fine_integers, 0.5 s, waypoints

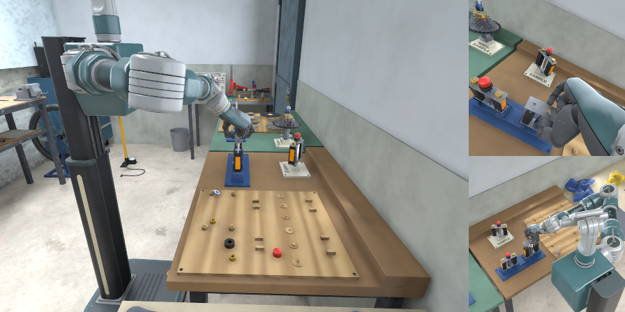R 453 11 140, -4 29 -96, 100 9 -2, 11, tips 18 29 107, 18 65 108, 6 45 63, -10 43 56, -22 42 51. Base. Camera 498 -869 440, -6 92 -38, 100 7 1
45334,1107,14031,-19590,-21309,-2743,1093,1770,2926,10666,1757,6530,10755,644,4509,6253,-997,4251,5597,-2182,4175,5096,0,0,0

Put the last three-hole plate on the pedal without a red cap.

45263,1113,13084,-19507,-21335,-2556,0,1874,3940,10207,1943,5489,10263,647,4511,6245,-1009,4274,5571,-2145,4175,5093,17,12,0
